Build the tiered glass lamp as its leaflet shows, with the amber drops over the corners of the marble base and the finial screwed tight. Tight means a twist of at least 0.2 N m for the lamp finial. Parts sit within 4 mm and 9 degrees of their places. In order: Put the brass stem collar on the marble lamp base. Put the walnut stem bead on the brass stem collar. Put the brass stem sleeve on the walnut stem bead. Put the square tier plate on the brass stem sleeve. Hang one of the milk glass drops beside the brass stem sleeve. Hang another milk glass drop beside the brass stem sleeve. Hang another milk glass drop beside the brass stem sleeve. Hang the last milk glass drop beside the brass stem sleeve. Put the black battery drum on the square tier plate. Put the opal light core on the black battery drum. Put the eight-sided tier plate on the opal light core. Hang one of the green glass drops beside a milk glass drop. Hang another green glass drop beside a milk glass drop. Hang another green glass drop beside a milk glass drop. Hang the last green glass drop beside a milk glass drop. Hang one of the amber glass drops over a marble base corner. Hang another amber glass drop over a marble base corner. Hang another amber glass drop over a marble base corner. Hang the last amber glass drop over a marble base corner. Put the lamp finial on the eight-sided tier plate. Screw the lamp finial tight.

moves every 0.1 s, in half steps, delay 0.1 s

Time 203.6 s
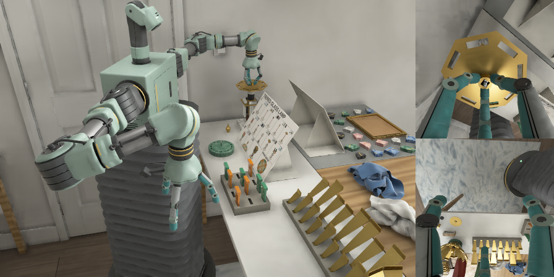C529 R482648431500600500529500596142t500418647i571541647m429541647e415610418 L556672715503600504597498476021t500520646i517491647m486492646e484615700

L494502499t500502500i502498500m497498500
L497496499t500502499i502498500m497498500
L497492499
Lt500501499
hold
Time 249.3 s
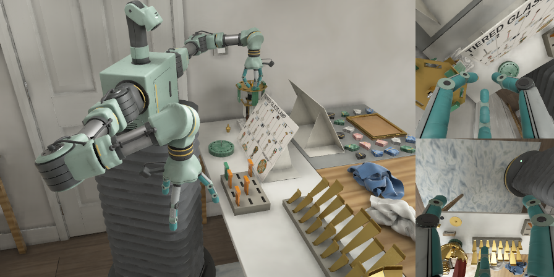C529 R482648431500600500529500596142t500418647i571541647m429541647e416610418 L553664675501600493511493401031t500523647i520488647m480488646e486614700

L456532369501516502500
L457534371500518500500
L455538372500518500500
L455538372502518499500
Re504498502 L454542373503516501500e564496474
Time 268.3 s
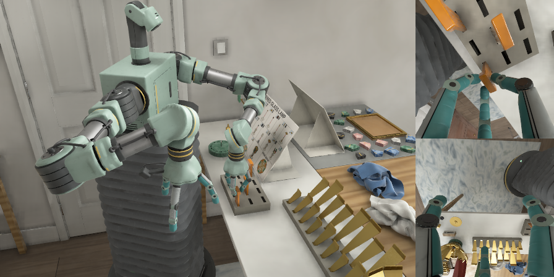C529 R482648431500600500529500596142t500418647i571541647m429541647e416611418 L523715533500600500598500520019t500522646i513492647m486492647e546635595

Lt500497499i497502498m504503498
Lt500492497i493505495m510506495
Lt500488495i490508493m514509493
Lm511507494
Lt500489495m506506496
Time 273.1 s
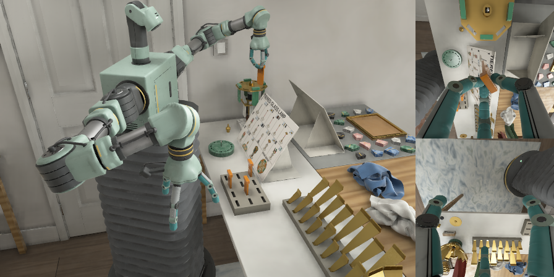C529 R482648431500600500529500596142t500418647i571541647m429541647e416611418 L562635683506600504568493573008t500521646i506495644m494495644e495605695

L504470634506470499500e501472494
L502482635
L501504634
L503528626
L505558610
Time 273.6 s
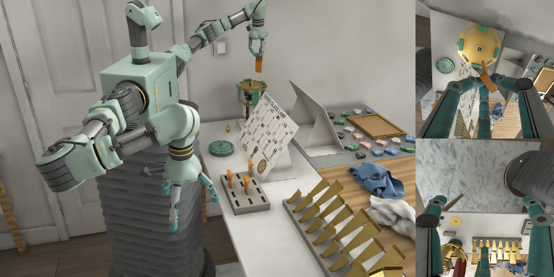C529 R482648431500600500529500596142t500418647i571541647m429541647e416611418 L563632712505600506556492583008t500521646i506495644m494495644e496602695

L510578591
L510586565503498498500
L511576540
L507548519
L503522505
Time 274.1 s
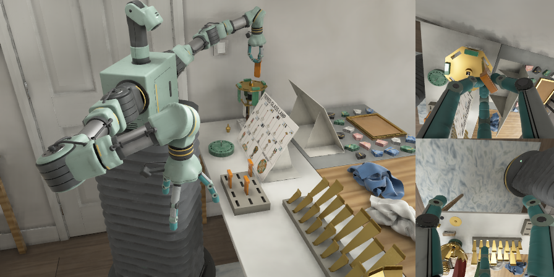C529 R482648432500600500529500596142t500418647i571541647m429541647e416611418 L565648728505600507555491583008t500521646i506495644m494495644e500605693

hold
hold
hold
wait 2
L498500497
L497498495
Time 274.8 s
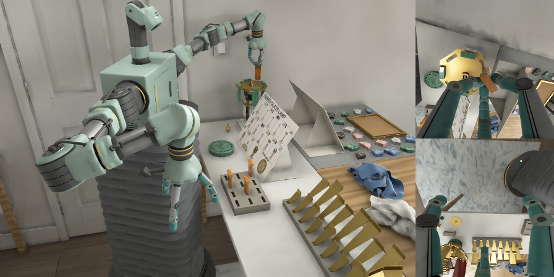C529 R482648431500600500529500596142t500418647i571541647m429541647e416611418 L565649729506600508555490583008t500521646i506495644m494495644e499605694

hold
hold
L496500498
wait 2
L496500498
L492498498497498502500
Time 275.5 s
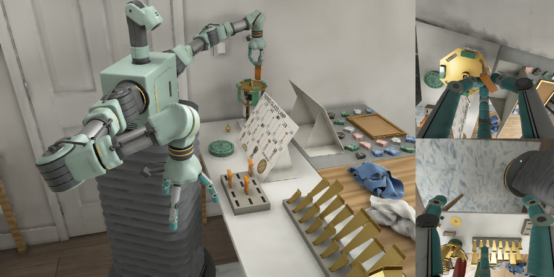C529 R482648431500600500529500596142t500418647i571541647m429541647e416611418 L565649728506600508555490583008t500521646i506495644m494495644e499605694

L489500497495498503500
L489504497
L493510497
L494512499
L497512499
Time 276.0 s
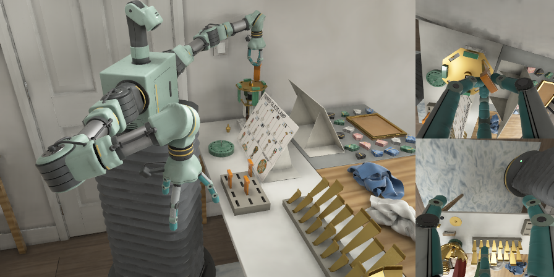C529 R482648431500600500529500596142t500418647i571541647m429541647e416611418 L564651728504600506555493583008t500521646i506495644m494495644e499605694

L497512499
L496512498
L496512498
L496512498
L499512498
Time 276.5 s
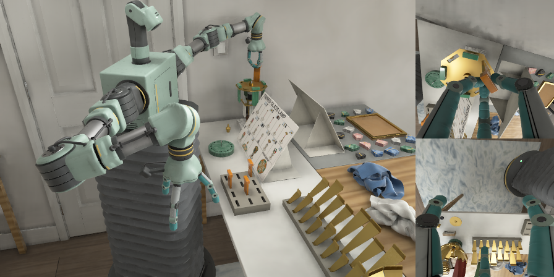C529 R482648431500600500529500596142t500418647i571541647m429541647e416611418 L564653728504600506555493583008t500521646i506495644m494495644e499607694

L499510498
hold
L496502498
hold
hold
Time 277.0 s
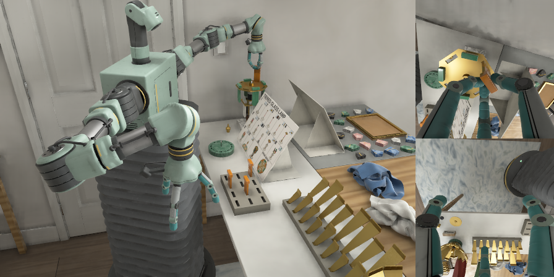C529 R482648431500600500529500596142t500418647i571541647m429541647e416611418 L564655728504600506555493583008t500521646i506495644m494495644e499607694

hold
L497516499
L497534499
L497554499500498500500
L496564498
L496568498
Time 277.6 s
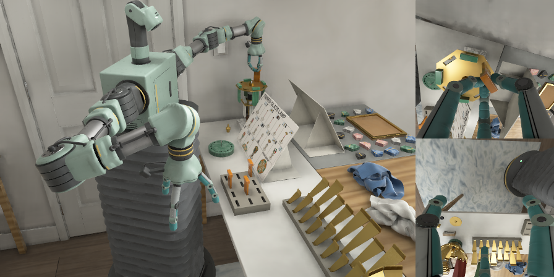C529 R482648431500600500529500596142t500418647i571541647m429541647e416611418 L564661728504600506554493584008t500521646i506495644m494495644e498610695

L496568498t500492497i494506496m506504497
L497554499499500498500t500497499i498502499m502501499
L497538499t500501500i501500500m499500500
L497514499t500502500i502499500m498499500
L496500498t500503500i503499500m497499500
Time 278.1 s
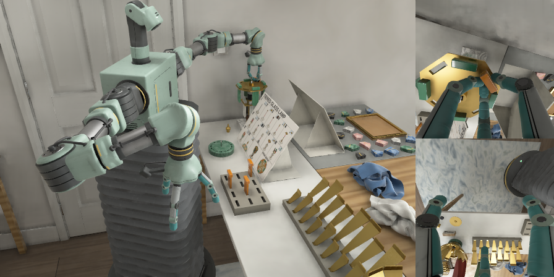C529 R482648431500600500529500596142t500418647i571541647m429541647e416611418 L564673728504600505554493584011t500523647i507494645m493494644e497612695

L497492499t500504500i504498500m496498500
Lt500504500i510495501m490495502
Lt500501500i510495501m490495502
L498500497t500498500i509496502
Lt500497500i505498501m495498501
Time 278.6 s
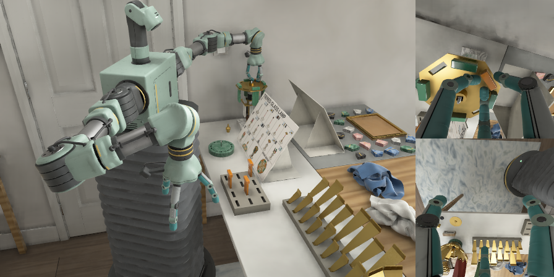C529 R482648431500600500529500596142t500418647i571541647m429541647e416611418 L564672728504600505554493584028t500527647i517489646m483489646e497612695

hold
L497498499i500501500m499500500
L497480499t500499500i501500500m499500500
L498456497
L499430494
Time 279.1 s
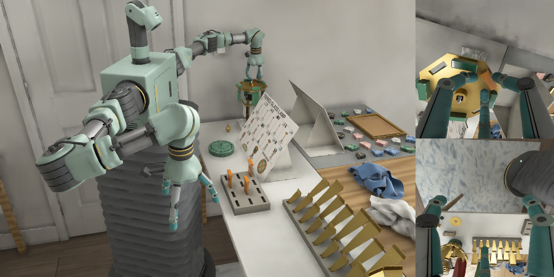C529 R482648431500600500529500596142t500418647i571541647m429541647e416611418 L564670728504600505554493584031t500524647i520489646m480488646e497611695

L498418485
L498430466
L497454443
L493482413499496503500
L488502387499494503500
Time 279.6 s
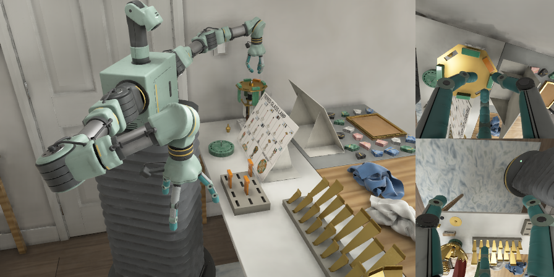C529 R482648431500600500529500596142t500418647i571541647m429541647e416611418 L564657722505600505554493584031t500524647i521488646m479488646e495610696

L484512369498494501500
L481518363498494501500
L478522363497494502500
L478526363497492502500
L476530364496492500500
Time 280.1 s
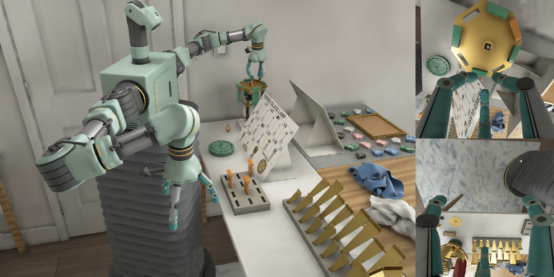C529 R482648431500600500529500596142t500418647i571541647m429541647e416611418 L561659695503600505550494586031t500524647i521488646m479488646e490614698

L476532364496492500500
L476536367496494500500
L474538368497494502500
L474542368497494502500
Re504498502 L474544368497494502500e546478479
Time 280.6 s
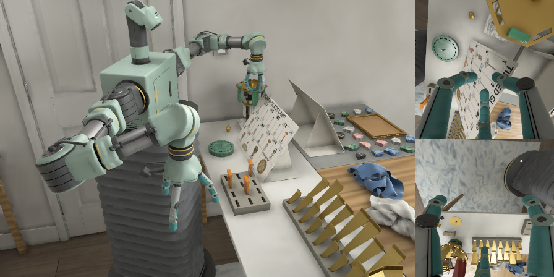C529 R482648431500600500529500596142t500418647i571541647m429541647e416611418 L556666667502600504545495589031t500524647i521488646m479488646e494613697

L473546370496494500500e553474472
L474548372497494499500
L475550374497492499500
L475554374497492502500
L475556374497492502500
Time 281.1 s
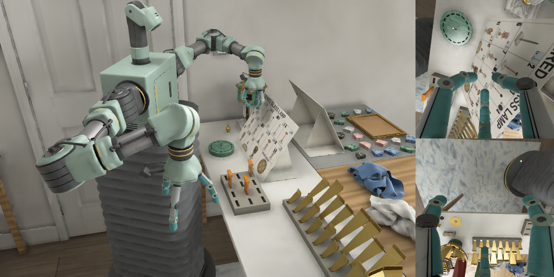C529 R482648431500600500529500596142t500418647i571541647m429541647e416611418 L551676639502600503541496591031t500524647i521488646m479488646e507608689

L476558376497494502500
L478560377497494499500
L478560377496494500500e591508415
L478560377496494500500
L479560376496492500500
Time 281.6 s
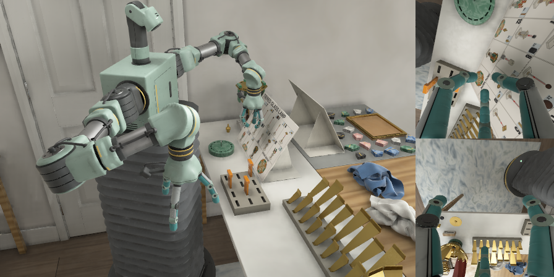C529 R482648431500600500529500596142t500418647i571541647m429541647e416611418 L547688613501600502537498593031t500524647i521488646m479488646e527609673

L483558379497492499500
L487554381497494499500
L491542395497494499500
L494530414
L496518448
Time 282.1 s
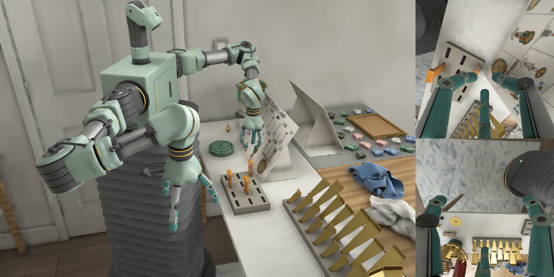C529 R482648431500600500529500596142t500418647i571541647m429541647e416611418 L544699587500600501532499595031t500524647i521488646m479488646e541617651

hold
L498504497
hold
hold
hold
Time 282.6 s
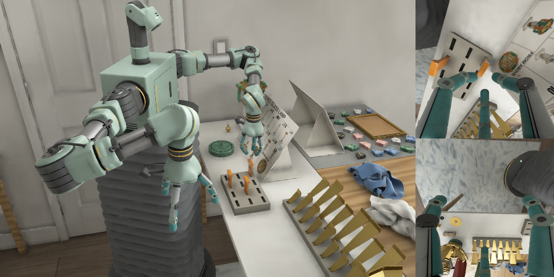C529 R482648431500600500529500596142t500418647i571541647m429541647e416611418 L544701583500600500532500595031t500524647i521488646m479488646e542618648

hold
L499502503
hold
hold
L498520504
L499538506e501514494
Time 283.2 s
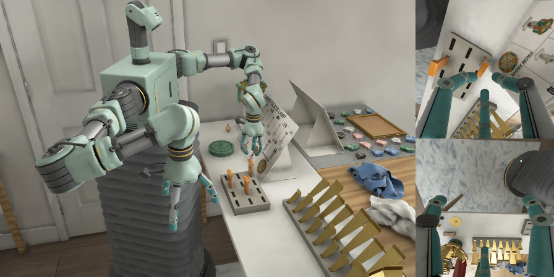C529 R482648431500600500529500596142t500418647i571541647m429541647e416611418 L544701583500600500532500595031t500524647i521488647m479488646e542619649

L499560506e502526492
L498568504t500496500i497502500m503502500
L497562502t500495500i496502500
L496546500t500495500i496502500m504502500
L498526501500500500500t500495500i496502500m504502500
